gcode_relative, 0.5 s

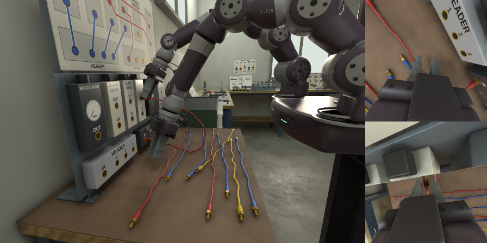R 640 -39 255, 44 19 -88, 0 -98 -21, 25. L 559 116 75, 34 21 -91, 71 -69 11, 25. Base. Camera 335 647 330, 22 -94 -25, -98 -21 -4

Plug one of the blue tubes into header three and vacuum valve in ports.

T1 G91 G1 X-17.1 Y-19.6 Z12.9 A-0.9 B0.4 C-4.8 S24.7
T2 G91 G1 X-6.3 Y2.1 Z-1.4 A0.5 B0.5 C4.1 S24.8
